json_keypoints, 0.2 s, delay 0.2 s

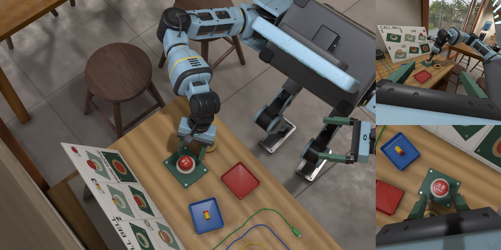R 621 -145 876, 41 8 -91, 44 -89 12, 57. L 395 165 1054, 45 -87 -20, -89 -44 -10, 110. Base. Camera 1127 283 2481, -32 -28 -90, -64 77 -1
{"right": {"points": [571.3, -154.3, 984.6, 603.6, -110.9, 870.9, 637.4, -179.0, 880.3]}, "left": {"points": [340.7, 269.3, 1077.5, 337.3, 136.3, 1047.3, 453.1, 193.8, 1060.8]}, "base": [0.0, 0.0, 0.000]}

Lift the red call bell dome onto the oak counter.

{"right": {"points": [579.7, -157.5, 953.7, 633.3, -108.9, 850.6, 648.9, -183.9, 851.8]}, "left": {"points": [340.7, 269.4, 1077.5, 337.4, 136.3, 1047.3, 453.2, 193.9, 1060.9]}}
